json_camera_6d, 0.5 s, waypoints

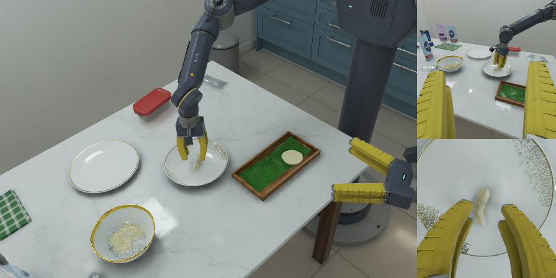R -51 60 1306, 8 81 58, -99 0 14, 42. L 305 65 836, -85 -24 48, 48 -72 49, 110. Camera 986, -10 -72 -69
{"right": {"position": [-0.051, 0.060, 1.306], "rotation": [-0.118, 0.585, -0.802, -0.990, -0.004, 0.142], "gripper": 0.042}, "left": {"position": [0.305, 0.065, 0.836], "rotation": [-0.223, -0.648, -0.728, 0.484, -0.722, 0.494], "gripper": 0.110}}

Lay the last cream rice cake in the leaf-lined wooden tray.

{"right": {"position": [-0.035, 0.069, 1.297], "rotation": [-0.086, 0.606, -0.791, -0.983, -0.180, -0.031], "gripper": 0.007}, "left": {"position": [0.305, 0.065, 0.836], "rotation": [-0.224, -0.648, -0.728, 0.484, -0.722, 0.494], "gripper": 0.110}}
